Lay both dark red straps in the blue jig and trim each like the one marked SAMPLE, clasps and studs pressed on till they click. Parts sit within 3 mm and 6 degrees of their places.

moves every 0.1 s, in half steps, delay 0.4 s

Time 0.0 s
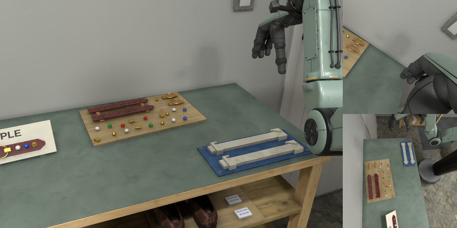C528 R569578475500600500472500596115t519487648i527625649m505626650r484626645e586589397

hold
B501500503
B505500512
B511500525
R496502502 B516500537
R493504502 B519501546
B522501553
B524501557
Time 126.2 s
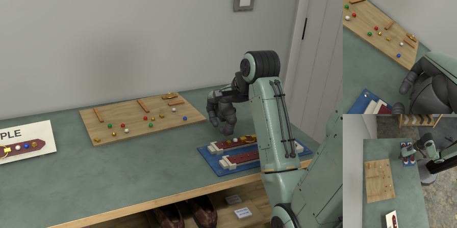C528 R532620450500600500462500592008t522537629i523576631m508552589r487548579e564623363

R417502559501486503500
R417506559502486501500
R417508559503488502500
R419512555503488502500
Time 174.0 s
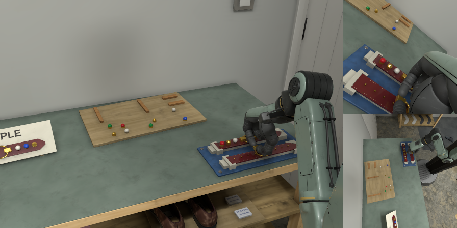C528 R558627434500600500464500593001t522541629i524569631m508552584r487550575e571622339

R501504498500506500500
R501504498500508500500
R500506500500508500500
R500510500
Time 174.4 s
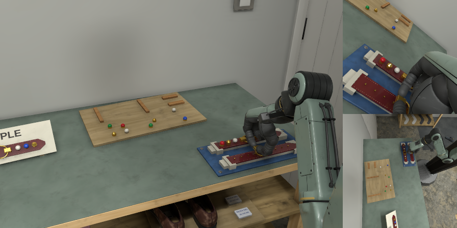C528 R558627434500600500466500594001t522541629i524569631m508552584r487550575e571622339

R498510499500502500500
R500510500
hold
hold
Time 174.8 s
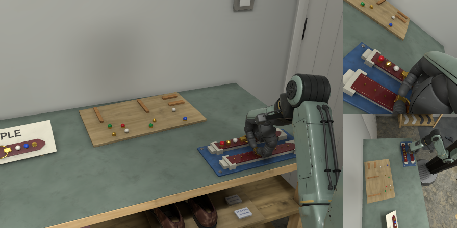C528 R558629434500600500471500596001t522541629i524569631m508552584r487550575e571622337

hold
hold
Rt500501500
Rt500499500i500499500
Ri500501500
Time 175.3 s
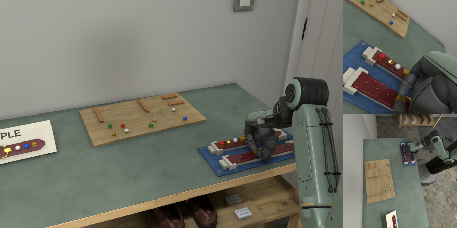C528 R558630434500600500471500596001t522541629i524569631m508552584r487550575e571622336

Rt500499500
Rt500499500i500502500
Rt500498500i500502500
Rt500495500i499504500
Rt500496500
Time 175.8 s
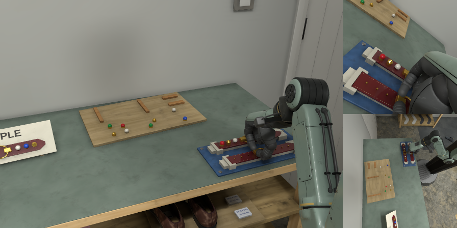C528 R558630434500600500471500596002t522540629i524569631m508552584r487550575e571622336

Rt500498500i499504500m500500502r500499502
Rt501501500m500500503r500499503
Rm499500504r500499503
Rr500500502
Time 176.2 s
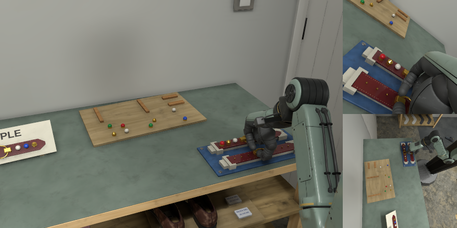C528 R558630434500600500471500596007t522537629i524573631m508552584r487550575e571622336

Rt500501500m500500502r500500502
Rm500500501
Rm500500501
R500496500
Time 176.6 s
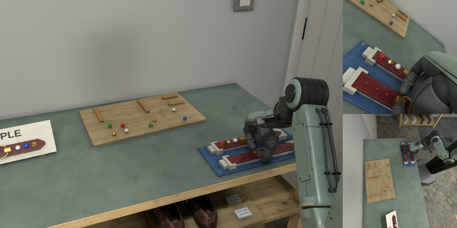C528 R558630434500600500471500596008t522537629i523576631m508552587r487549578e571622336

R500490500
R501486494
R506488485
R509494480
R509498480
R508502486
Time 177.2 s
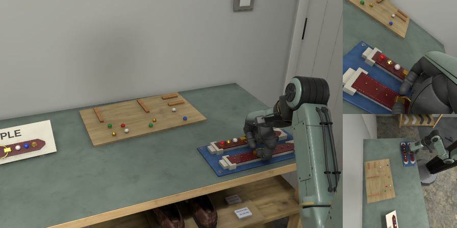C528 R558629434500600500471500596008t522537629i523576631m508552589r487548580e571622336

R503506495
R500512500
R500516500
R501520498
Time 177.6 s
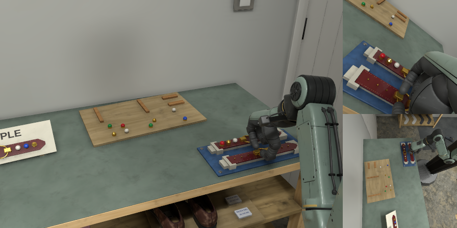C528 R560628430500600500471500596007t522537629i523576631m508552589r487549580e571622334

R501524498i500500501
R502524497
R500524496i500501503
R500514496i499501504
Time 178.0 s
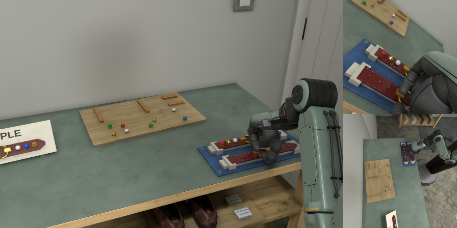C528 R560629430500600501471499596007t522537629i524575629m508552589r487549580e571621332

R500502496i499502505
R500488496i499501505
R501478498i499501504
R500476500i500500501
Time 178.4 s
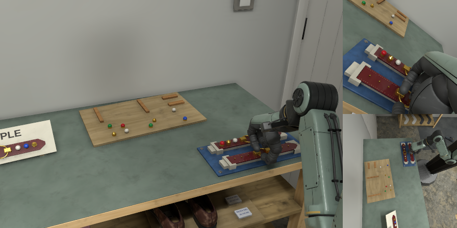C528 R560630430499600502471498596006t522538629i524574627m508552589r487549580e571621330

R500486500i500499498
hold
hold
Ri500500499
